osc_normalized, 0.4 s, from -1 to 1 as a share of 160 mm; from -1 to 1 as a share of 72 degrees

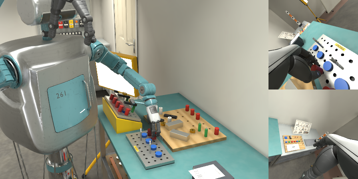R 452 -281 661, 0 0 -100, 100 0 0, 96, tips 15 -12 123, 21 106 124, 4 106 125. L 327 334 63, 5 0 -100, -79 62 -4, 14, tips 15 -32 124, 25 -60 125, 6 -62 125. Base. Camera 896 -704 767, -51 78 -37, 84 54 -2

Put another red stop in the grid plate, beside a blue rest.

[0.000, 0.000, 0.000, 0.000, 0.000, 0.000, -1.00, 0.000, 0.000, 0.000, 0.000, 0.000, 0.000, 0.000, 0.000, 0.000, -0.002, -0.003, -0.061, 0.000, 0.000, 0.000, 0.99, 0.000, 0.000, 0.000, 0.000, 0.000, 0.000, 0.000, 0.000, 0.000, 0.000, 0.000, 0.000]
